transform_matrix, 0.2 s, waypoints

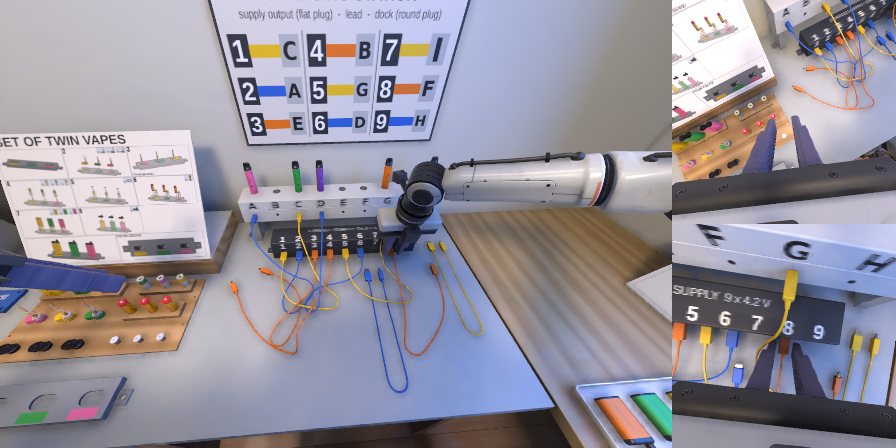R 547 -182 37, 26 1 -97, 1 -100 -1, 26. L 363 328 215, 44 -17 -88, -35 -94 1, 26. Base. Head -4 42. Camera 153 -5 500, 74 -5 -67, -6 -100 0
right matrix: 0.966 0.010 0.260 0.547 0.008 -1.000 0.008 -0.182 0.260 -0.006 -0.966 0.037; gripper: 0.026
left matrix: 0.830 -0.347 0.436 0.363 -0.304 -0.938 -0.168 0.328 0.467 0.007 -0.884 0.215; gripper: 0.026
base: 0.000 0.000 0.000
head: -0.062 0.739

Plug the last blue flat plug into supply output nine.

right matrix: 0.966 0.010 0.260 0.542 0.008 -1.000 0.008 -0.183 0.260 -0.005 -0.966 0.044; gripper: 0.031
